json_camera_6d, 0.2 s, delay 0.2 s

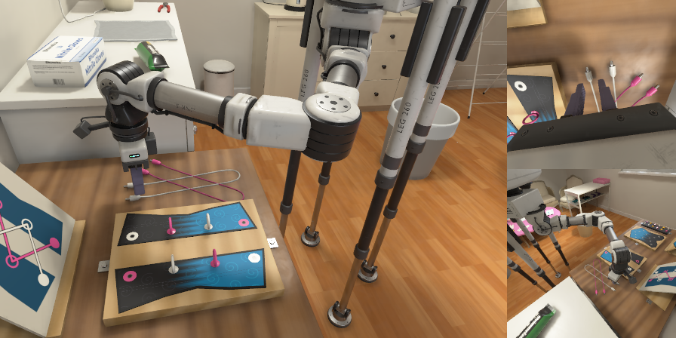R -245 32 736, -7 82 57, -36 -55 75, 26. Base. Camera 505, 6 -81 -58
{"arm": {"position": [-0.245, 0.032, 0.736], "rotation": [-0.929, 0.157, -0.335, -0.364, -0.553, 0.749], "gripper": 0.026}, "base": [0.000, 0.000, 0.000]}

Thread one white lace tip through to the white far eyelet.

{"arm": {"position": [-0.245, 0.052, 0.747], "rotation": [-0.929, 0.156, -0.336, -0.364, -0.553, 0.749], "gripper": 0.026}, "base": [0.000, 0.000, 0.000]}
